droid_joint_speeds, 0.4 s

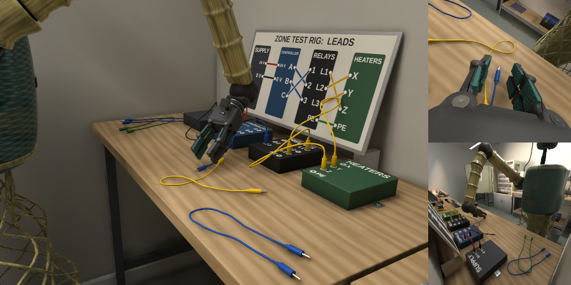R joints 124 5 9 99 -27 -79 -3, 596 -266 901, -70 -35 -62, -45 89 0, 44. Torso joints 651. Base. Camera 194 -1133 1230, 42 86 -30, 90 -44 0

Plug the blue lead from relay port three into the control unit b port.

[-0.04, -0.01, -0.01, 0.04, -0.05, 0.08, -0.01, 0.75, 0.000, 0.000, 0.000, 0.000]
